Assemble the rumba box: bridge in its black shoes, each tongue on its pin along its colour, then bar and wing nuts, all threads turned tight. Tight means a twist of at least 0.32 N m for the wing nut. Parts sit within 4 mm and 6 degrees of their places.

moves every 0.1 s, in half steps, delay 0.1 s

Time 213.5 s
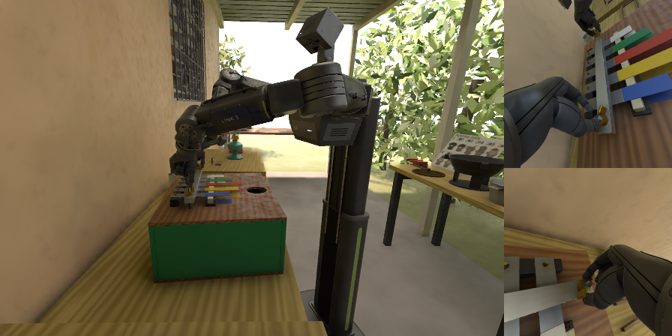C515 R443562494500600500421500561009t500524602i515554605m506536561r492534554l483533549e473476543 L454556421500600500548500412008t513475604i513445605m506464562r492466555l482467549e533495383

L503514502500510500500
L503522502t500502500
L503526502
L503526502500502500500t500498500i500501500
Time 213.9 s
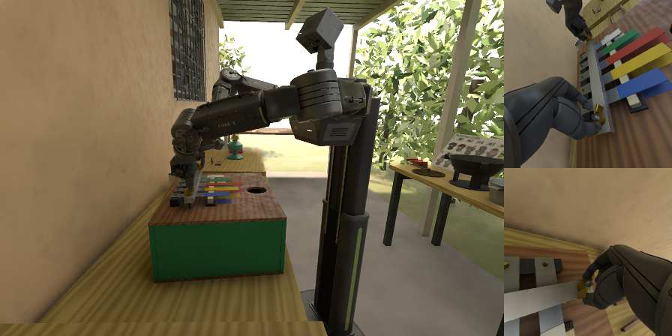C515 R443562494499600500421500561009t500524602i515554605m506536561r492534554l483533549e473477543 L454560421500600500544500410014t512479604i513443605m506463563r492466555l482467550e532497384

L501516503500518500500t500496500i500502500
L497508501500540500500t500499500i500500501
L496502502500558500500t500497499i500503499
L498500503500566500500t500501500i500501500
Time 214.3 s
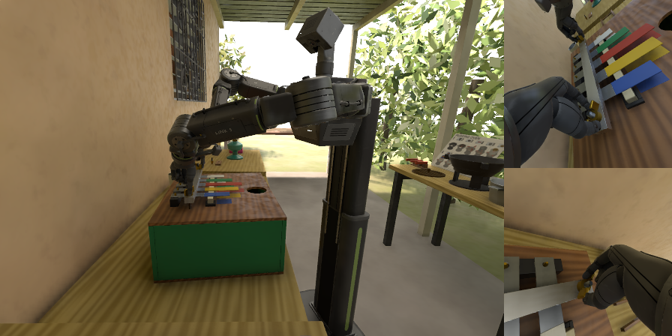C515 R443562494499600500421500561009t500524602i515554605m506536561r492534554l483533549e473477543 L453562421500600500533500405011t513477604i513443606m506463563r492466555l482467550e530499385

L501498505500570500500e444512555
L501498505500570500500i500499500
L501498505500554500500t497500500
Lt496499500
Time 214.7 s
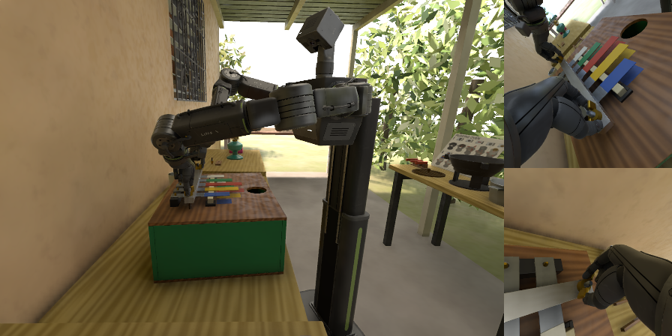C515 R443562494499600500421500561009t500524602i515554605m506536561r492534554l483533549e473476543 L453562421500600501491501400012t517478605i512444605m506463563r492466555l482467550e520502394

Lt494499500
Lt492498500
Lt491498500i500501501
Lt490498500
R501498503501512498500e503496483 L502498504499488502500t489498499
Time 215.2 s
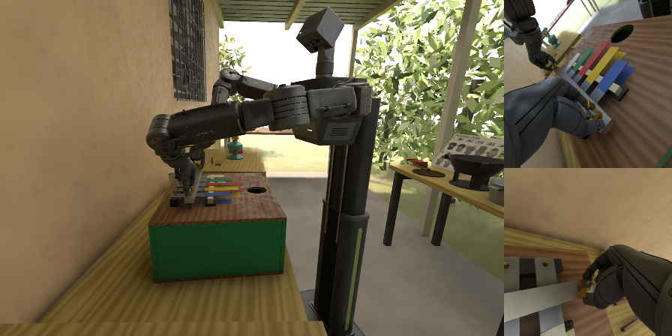C515 R443562494499600500421500561009t501524602i515554605m506536561r492534554l483533549e473476543 L453562421500600501486501401013t518478605i512443606m506463563r492466555l482467550e519502396

R501498503501530498500e507490465 L501500503499452502500t488497499
R501496503500542500500e508490456 L501500503499416502500t487500498i501498499
R502496501502536501500 L503498502500390500500t487501498i501496499
L505496503502384501500t489502498e569462439
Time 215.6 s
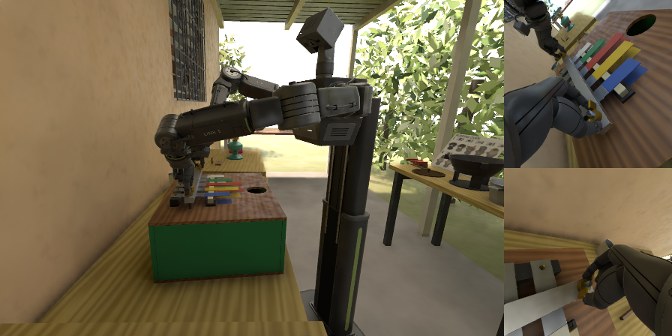C515 R443562494500600499431500573009t500524602i515554605m506536561r492534554l483533549e474475538 L453562421500600499522499402013t511478604i513442605m506463563r492466555l482467550e527501388

L504490505502396501500t492503499i500498500
L504482505503412502500
L504468505503426502500t501501500
L504464505t507497501i500503500
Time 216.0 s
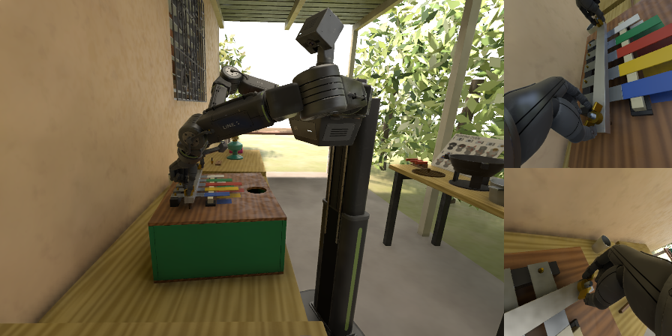C515 R443562494499600500433500574009t499524602i515553605m506536561r492534554l483533549e474475537 L453560421500600499569499428017t504481603i513440605m506463563r492466555l482467550e535492382

L504468505502510501500t508496501m500500499e496492502
L503478502500556500500t506499501i499500500
L503488502502572501500i499500500
L502496504502560501500t501501500m499500500
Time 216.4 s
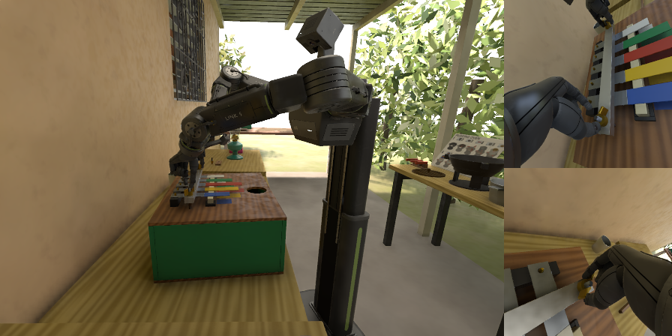C515 R443562494499600500433500574009t499524602i515554605m506536561r492534554l483533549e474475537 L453556421500600499562499422014t512479604i513442605m506463562r492466555l482467550e535491382

L504502505502536501500
L503510502
L503518502
L503526502
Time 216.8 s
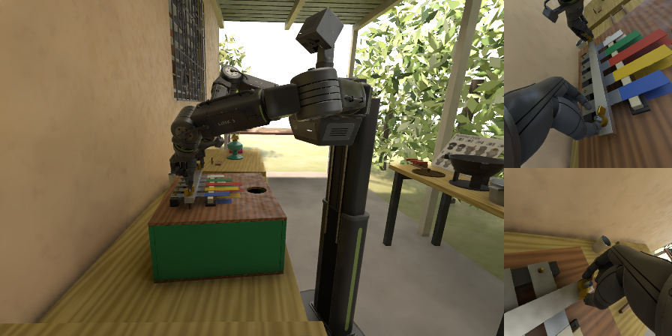C515 R443562494499600500433500574009t499524602i515554605m506536561r492534554l483533549e474475537 L453558422500600500544500410014t512479604i512442605m505463562r492466555l482467550e532496384

L503526502
L502522501500508500500t500499500
L499514502500530500500t501494499i501506499
L497506501500550500500t500499500i500501500e455516536
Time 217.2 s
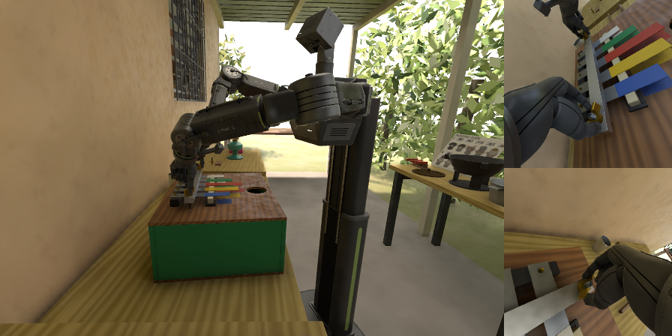C515 R443562494499600500433500574009t499524602i515554605m506536561r492534554l483533549e474475537 L453562422500600500540500408012t512478604i513443605m505464562r492466555l482467550e531499385

L499500502500564500500t501494499i501506499r500500499l500500499
L500498504500568500500t501488497i502510497m500500497r500500497l500500498
L500498504500570500500t500483495i502515495
L501498505500564500500t499488497i501508498l501500498
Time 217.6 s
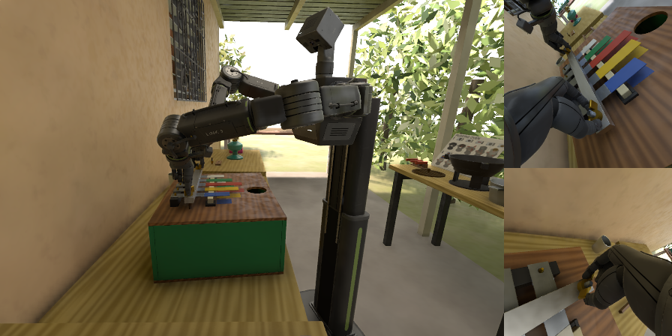C515 R443562494499600500433500574008t499524602i515554605m506536561r492534554l483533549e474475537 L453562421500600500510500400008t516476604i514448604m505463560r492466553l482467549e525501390

L501496505500544500500t497489497i501508498m500500497r500500498l501499498
Lt494491498i501506499r500500498
Lt494493498i501504499m500500497r500500498l500500498
Lt493495499i500502499m500500497r500500498l500500498
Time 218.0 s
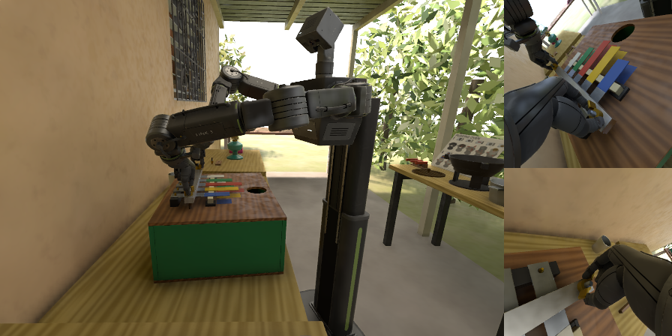C515 R443562494499600500433500574008t499524602i515554605m506536561r492534554l483533549e474475537 L453562422500600501486501401007t520476604i513448605m505463557r492466551l482466546e519503396

L502498504t493496499r500499498
R501496503501502498500 L502498504499498502500t492497500i500501500m500500501r500499500
R502496504501472498500 L502498504499470502500t492498500i500500501l500500501
R504496505501434498500t512500502i498501500 L505498503500432500500t493498500r500500502e548484450
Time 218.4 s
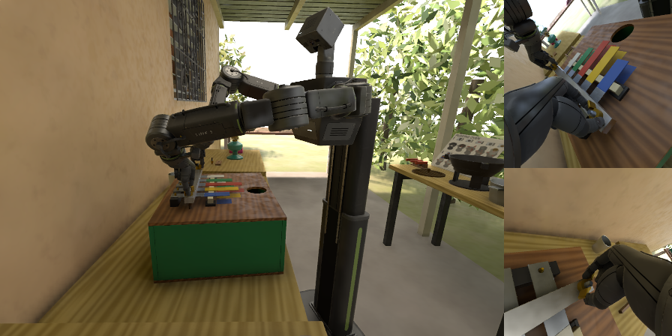C515 R443562494500600500430500572009t499524602i514554605m506536561r492534554l483533549e474474538 L453562422500600500490500401009t520476605i513447605m505464556r492465550l482466545e520503395

R506496506500402500500t512498502i499504500m500500501r500500501l500500501 L505498503500400500500t493499499i500499500m500500502
R507498509500388500500t510492502i499510501e502488587 L507498504500384500500t495502500i500496500m500500504r500501502l500501503
R506496506500394500500t507488501i499514500r500500501l500500501e499512604 L507494504502390501500t497504500i500494500m500500504r500502503l500501503
R506492506500406500500t504488500i499511500m500500501e500528607 L504488505503406502500t499504500m500500504r500501503l500501503
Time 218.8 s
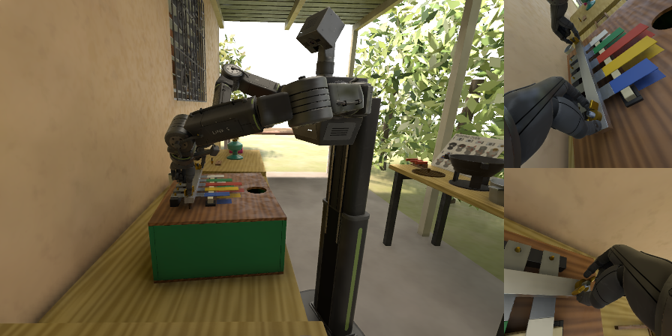C515 R444562495500600500403500523020t511517605i513563606m506536562r492534555l482533550e474472550 L453562421500600498546498411012t513478605i513443605m505464560r492467553l482467548e531498384

R504478505500420500500e503536602 L504476505503420502500m500500502
R502466504500432500500t500501500i500498500e507534597 L504464505503430502500t500499500i500501500m500500502l501500501
R502464504500450500500t500498500i500502500e509524575 L504464505502426501500r500499501
R502468501499468502500t500492500i500508500e508514549 L503474502500420500500
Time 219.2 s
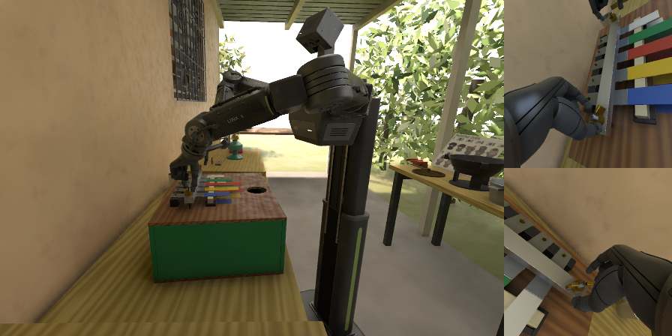C515 R444558495500600501401500485028t513511605i513567606m506536562r492534555l482533550e475476562 L453559422500600499576500435015t513480605i513441605m505464562r492467554l482467549e536491382

R502472501499482502500t500487500i500514500e508508530 L505484503501412498500e491428520
R503462502498482499500e509502531 L505490503503400499500e496482507
R506446506500478500500e517490538 L502492501502388501500e488522500
R518426520500468500500e530476559 L498492499500374504500e471526513
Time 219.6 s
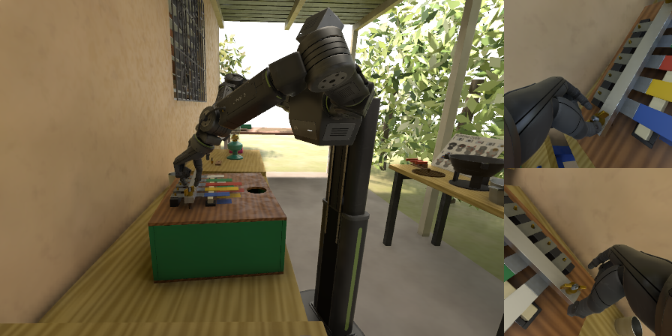C515 R444552495500600500404500470047t513499605i512581606m506536562r492534555l482533550e477477571 L455556422502600500599498487013t513479605i513442605m505464562r492466555l482467550e536481383

R535416539500460500500e544468582 L497492498499366506500e452516534
R553414564500454500500 L497494501500362504500e431504554
R568420582498454499500 L498496503498362503500e421490572
R570430586498456499500e580520624 L500498504497362501500e410470600
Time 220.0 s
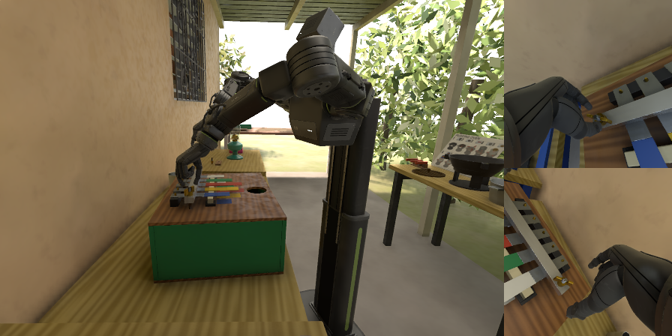C515 R451538503499600500414499449048t513498605i512581606m506536562r492534555l482533550e486472587 L454556422500600501581499558013t513479605i513442605m505464562r492466555l482467550e527482390

R568442577501462498500e578534609 L502498504498360499500e406448623
R554456562501470498500e563534582 L503498502498360499500e415442640
R540470542501478498500 L503496499498360499500t500501500i500499500e425456642
R523482523 L501498498497380501500e440478625
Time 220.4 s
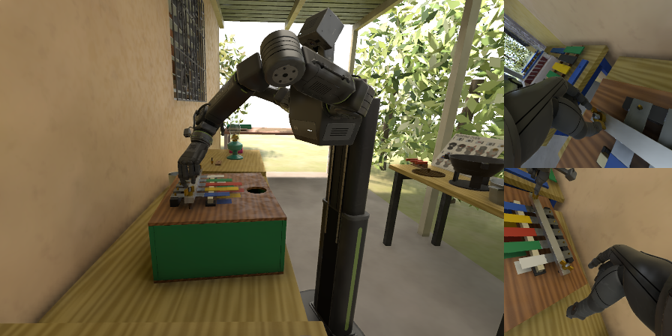C515 R460530515499600500425499434048t513498605i512581606m506536562r492534555l482533550e497477603 L454556422500600501518499598014t513479605i513442605m505464562r492466555l482467550e513474409

L501504498497408501500e455496599
L502514501498442499500
R505496499 L503522499500470500500
L503526499e486520520
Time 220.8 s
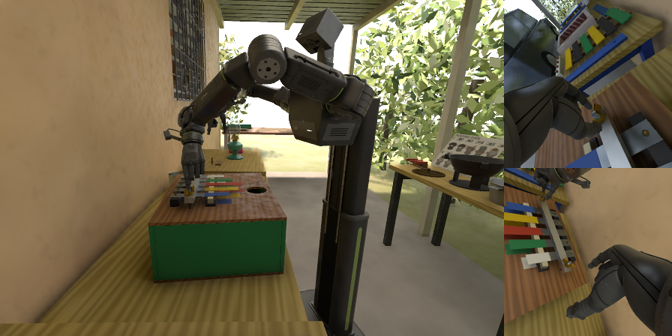C515 R461529516500600500427500432048t513498605i512581606m506536562r492534555l482533550e499478604 L453558422500600500476500597015t513480605i513441605m505464562r492466555l482467550e508474421

L503526499t500498500i500501500
L507518500500518500500t500497499i500502499
R503500499 L509510501500542500500t500492498i500507498m500500499r500500499l500500499
L510504499500564500500t499500500i499500500m500499500r500500501l500500501e520486458
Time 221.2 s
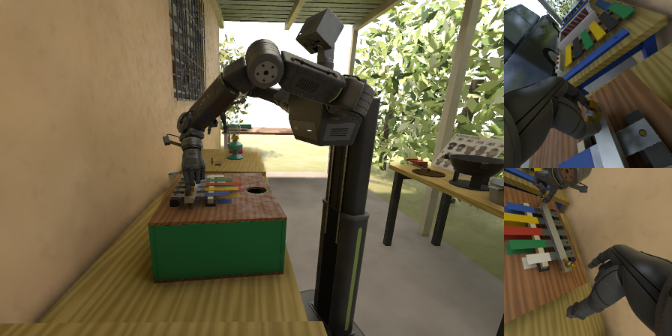C515 R461529516500600500427500432048t513498605i512581606m506536562r492534555l482533550e499478605 L454561422500600500479500598012t513477604i513442605m505464562r492466555l482467550e507475423

L508500498500574500500t500495499i500506499m500500499r499500500l500500499e527494439
L505500499500578500500t500490497i502511497m500500497r500500498l500500498
L504500498500580500500t499484495i503517495e531496439
L501500498500582500500m500500497r500500498l501500498e536506431
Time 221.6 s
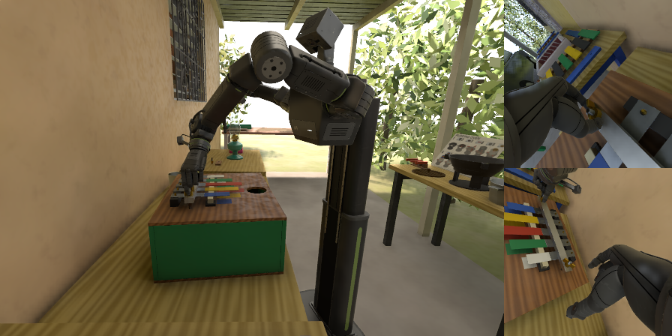C515 R462529516500600500427500432048t513498605i512581606m506536562r492534555l482533550e499478604 L455562422500600500524500597008t519474603i512444604m505463560r492466553l482467548e512472413

L499500497500582500500m500500497r500500498l501500498e542526418
L498500499502582501500r500500498e551540407
L497500501502582501500m500500497r500500498l500500498e555552407
L497498501502564501500e548544426
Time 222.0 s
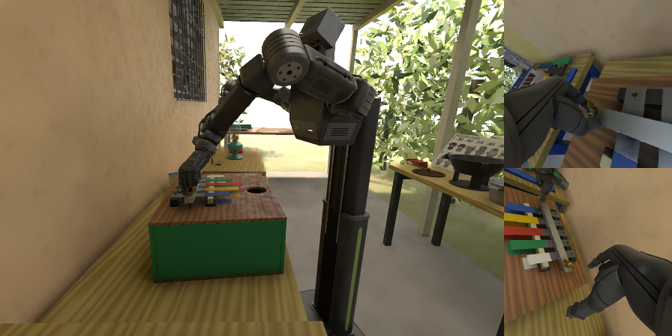C515 R462529516500600500427500432048t513498605i512581606m506536562r492534555l482533550e499478604 L455562421500600500564500577005t521472603i513445604m505463556r492466551l483467546e520477399

L497498501499540502500t493489497i502514496m500500498r500500498l500500498
Lt492490497i502512497m500500498r500500498
Lt491491498i502510498r500500498l500499499
Lt491494498i501508498m500499498r500499498l500499499
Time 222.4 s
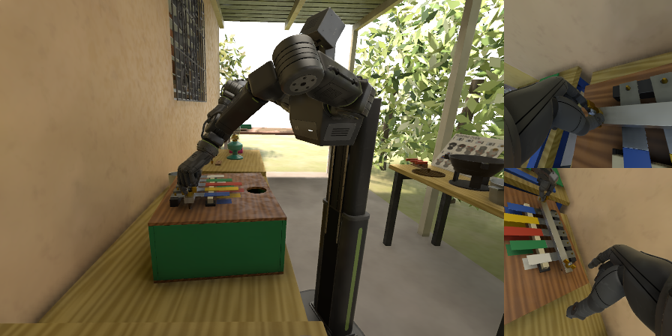C515 R462529516500600500427500432048t513498605i512581606m506536562r492534555l482533550e499478604 L455562421500600500576501566004t523471603i513446605m505463554r492467549l482467544e523480394

Lt491497500i501506499
Lt491499500i501504499m500499500l500499500
Lt491500500i501502499m500500502r499499500
R499500506 Lt490501500i500502500m500500503r499499502l500500502
Li500501500m500501504r500500503
Lt490502500l500501503
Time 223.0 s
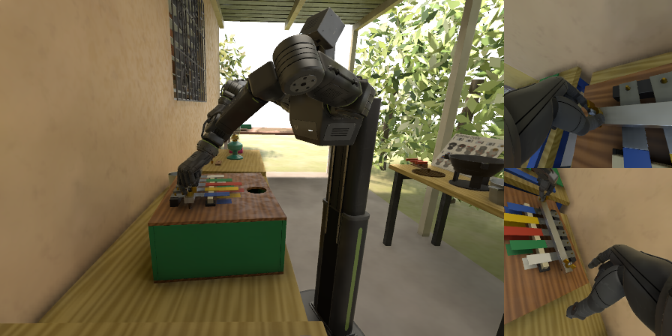C515 R461529516500600500427500432048t513498605i512581606m506536562r492534555l482533550e499478605 L455562421499600500576501566006t523472603i512445605m505463555r491465549l482466545e523480393

Lt490502501i500501500m500500503r500501503
Lm500500503l501501502
Lt490503501r500500502
Li501500500m500500502
L499500506500512500500r500500501l500500501
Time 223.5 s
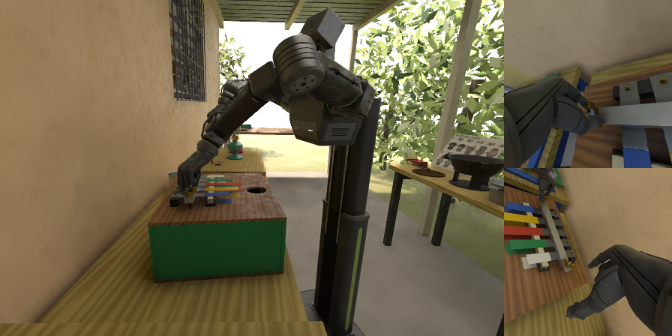C515 R461529516500600500427500432048t513498605i512581606m506536562r492534555l482533550e499478605 L455562421499600500576501566006t523473604i512444605m506464559r492466553l482467548e523480393

L499500506501532498500e521528473
L497500505500556500500i500501500m500500501r500500501e538542455
R501500503 L496500502500572500500l500500501
L496500502500578500500
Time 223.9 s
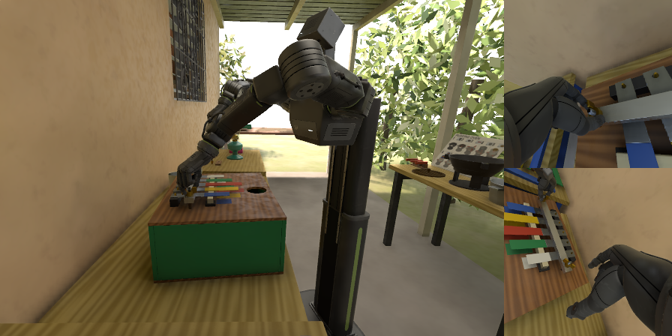C515 R461529516500600500427500432048t513498605i512581606m506536562r492534555l482533550e499478605 L454562420500600500588500547007t523474604i512444605m506464560r492466554l482467549e528485388

L497500505500582500500
L496498507500576500500e535514472
L498500508501554503500
hold
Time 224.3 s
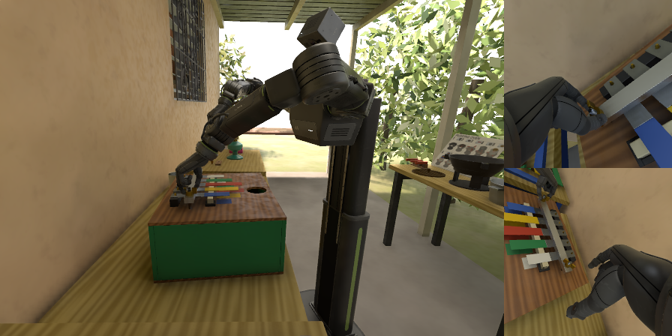C515 R461529516500600500427500432048t513498605i512581606m506536562r492534555l482533550e499478605 L454562420500600500599500514008t526474604i512445605m506464561r492466554l482467549e533486384

Lt486502501
L500500512
hold
hold
R501500505 L499500513499480497500
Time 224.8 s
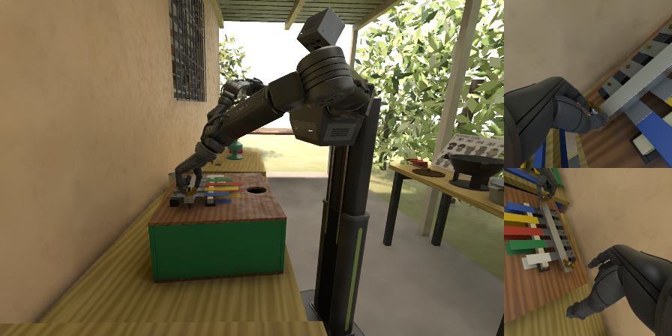C515 R461529516500600500427500432048t513498605i512581606m506536562r492534555l482533550e499478605 L454562420499600500600501507008t528474604i512445605m506464561r492466554l482467549e535487382

L501500514499442497500t487502501
L500500516501408498500t487504501i500498500m500500501e447508538
L498500515500390500500t489509500i500492500r500500501e435510550
L499496513500392500500t492513500i500487500m500500502l500500501e428498562
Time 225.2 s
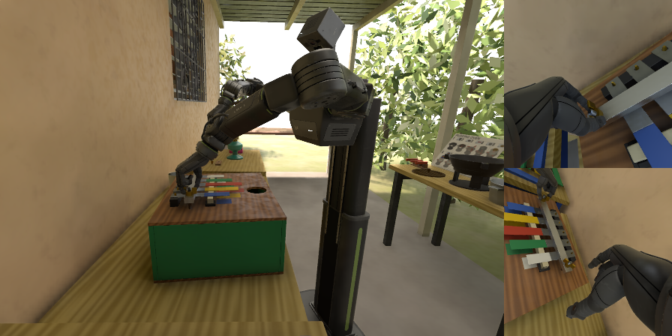C515 R461529516500600500427500432048t513498605i512581606m506536562r492534555l482533550e499478605 L454562421500600501592499539011t518477605i512444605m506464561r492466554l482467549e529489387

L499492509497402501500t496512500i500488500e433480567
L502480504498416499500i500492500e445456565
L504466500497428501500t499500500i500501500e455444564
L505460499500450500500t500503500i500498500e470444550
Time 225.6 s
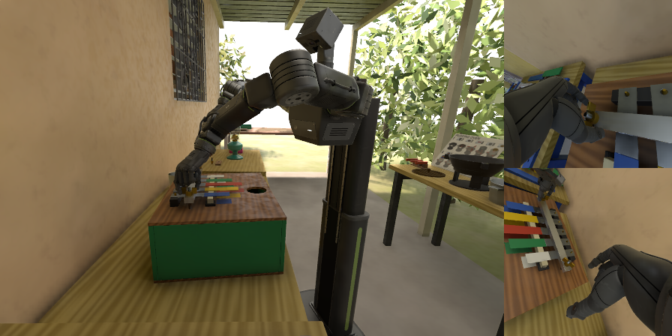C515 R461529517500600500427500432048t513498605i512581606m506536562r492534555l482533550e499478605 L453561422500600501563500577029t513489605i512431605m506464563r492466555l482467550e521486394

L505460499500474500500t500508500i500492500e488448532
L505454499500500500500t500513500i500487500e505446515
L508440495498518499500e523446497
L527424490498532499500e547444472
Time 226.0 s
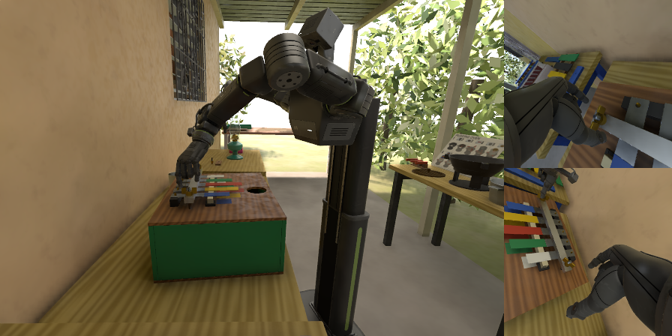C515 R461529517500600500427500432048t513498605i512581606m506536562r492534555l482533550e499478605 L454555422499600501547500588040t513496605i512424606m506464563r492466555l482467550e519477400

L551414484500540500500e575444447
L580414475500546500500e603450428
L603420468500548500500e625464418
L607430468500544500500e632478422
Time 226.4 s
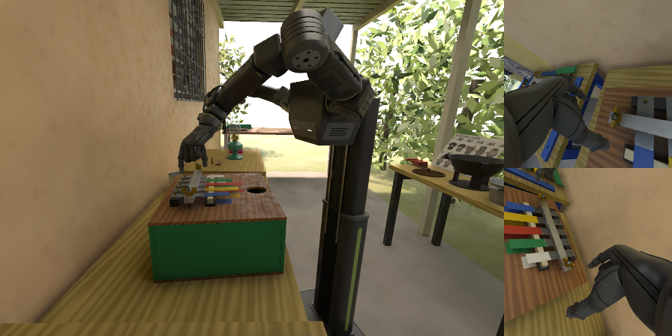C515 R461529517500600500427500432048t513498605i512581606m506536562r492534555l482533550e499478605 L461540420499600500566500575048t513502605i512419605m506464563r492466555l482467550e534466390

L601442471500538500500e625498430
L578456479501530498500e600512445
L556470484501522498500
L533482492
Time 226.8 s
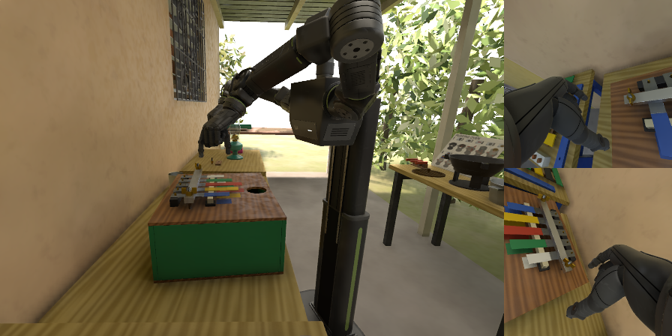C515 R461529516500600500427500432048t513498605i512581606m506536562r492534555l482533550e499478605 L475532415499600500579501561048t513502605i512419605m506464563r492466555l482467550e549465381

hold
hold
L504498500
hold
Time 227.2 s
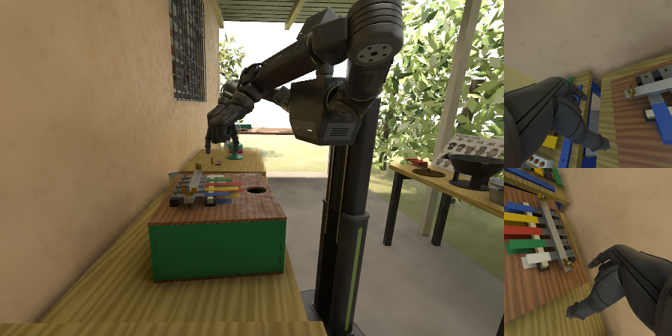C515 R461529516500600500427500432048t513498605i512581606m506536562r492534555l482533550e499478605 L479529414500600501582500557048t513502605i512419605m506464563r492466555l482467550e555467379

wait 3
L503498499
hold
L504498498
hold
hold
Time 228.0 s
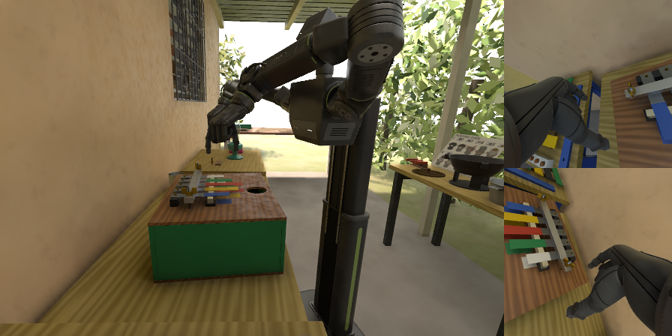C515 R461529516500600500427500432048t513498605i512581606m506536562r492534555l482533550e499478605 L479529414500600501582500557048t513502605i512419605m506464563r492466555l482467550e555467378

hold
hold
hold
hold
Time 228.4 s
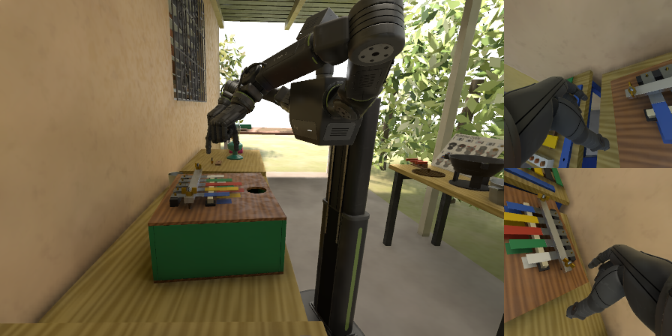C515 R461529516500600500427500432048t513498605i512581606m506536562r492534555l482533550e499478605 L480529414500600501582500557048t513502605i512419605m506464563r492466555l482467550e556467378

hold
hold
hold
hold
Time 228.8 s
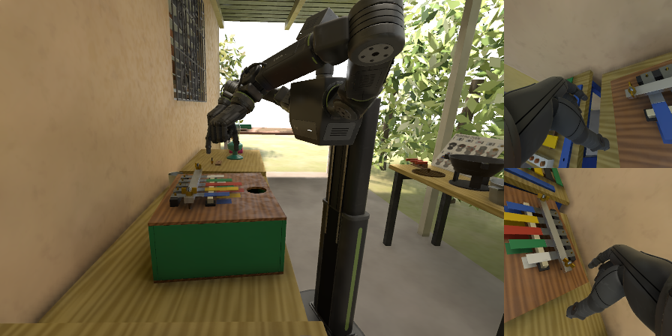C515 R461529516500600500427500432048t513498605i512581606m506536562r492534555l482533550e499478605 L480529414500600501582500557048t513502605i512419605m506464563r492466555l482467550e556467378

done
